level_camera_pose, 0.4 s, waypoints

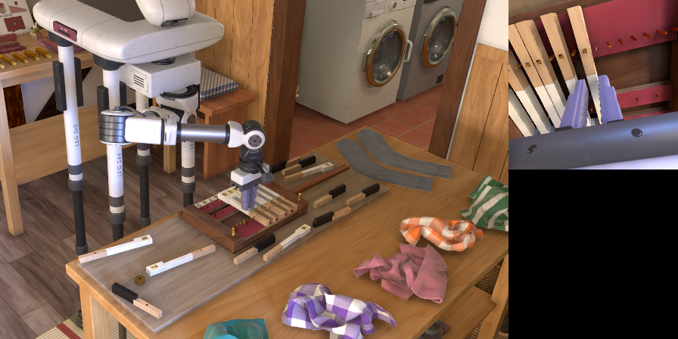R 49 972 1488, 1 100 0, -70 0 -72, 15. Base. Camera 1043, 3 50 87, 100 -7 0
R512743622501600500430500428015 B500500500

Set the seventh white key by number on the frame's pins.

R506740614500600499448499415022
